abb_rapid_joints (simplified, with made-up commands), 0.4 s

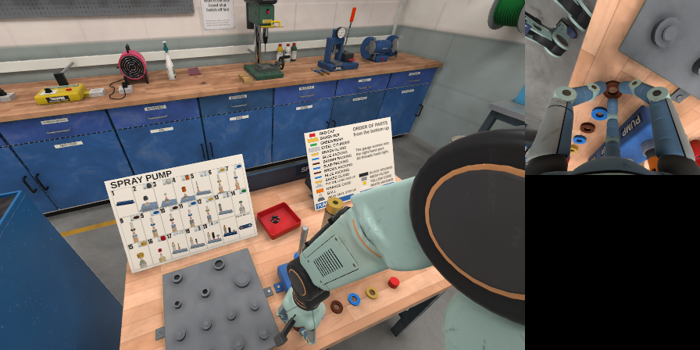R joints -21 17 134 -12 19 11, 296 126 5, 1 0 -100, 93 36 1, 22, tips 0 -19 146, 16 10 145, -16 10 145. Torso joints 200. Base. Camera 62 212 670, 78 2 -62, 3 -100 0
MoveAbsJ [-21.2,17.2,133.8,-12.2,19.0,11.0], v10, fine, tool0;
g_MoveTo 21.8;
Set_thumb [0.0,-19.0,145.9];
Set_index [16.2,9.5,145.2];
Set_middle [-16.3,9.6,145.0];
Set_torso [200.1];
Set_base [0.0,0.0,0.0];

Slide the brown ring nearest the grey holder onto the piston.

MoveAbsJ [-21.2,16.8,133.8,-12.0,19.4,10.8], v10, fine, tool0;
g_MoveTo 2.8;
Set_thumb [0.0,-12.9,143.9];
Set_index [8.6,5.4,142.7];
Set_middle [-9.7,5.2,142.6];
Set_base [0.0,-0.2,0.0];
